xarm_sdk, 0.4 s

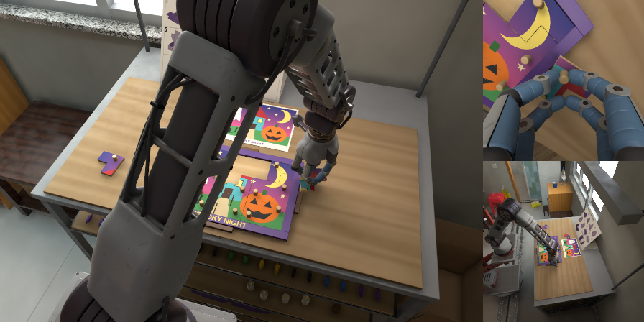R 711 -218 963, 1 -1 -100, 74 -67 1, 8, tips 18 -11 147, 18 13 146, -18 9 145, -18 -5 145. Base. Camera 156 -192 1677, 60 17 -78, 26 -97 -1
arm.set_servo_cartesian([711.1, -217.7, 963.2, 179.5, 0.0, 47.9])
arm.set_gripper_position(52)
arm.move_thumb(18.4, -10.8, 146.6)
arm.move_index(18.4, 12.8, 146.3)
arm.move_middle(-18.4, 8.8, 145.1)
arm.move_ring(-18.4, -5.1, 145.2)
base.move(0.0, 0.0, 0.0)

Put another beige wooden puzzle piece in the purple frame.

arm.set_servo_cartesian([705.6, -108.0, 963.8, 179.9, 0.3, 88.6])
arm.set_gripper_position(0)
arm.move_thumb(18.4, -6.5, 145.0)
arm.move_index(18.4, 4.9, 143.4)
arm.move_middle(-18.4, 6.0, 143.7)
arm.move_ring(-18.4, -1.9, 143.5)
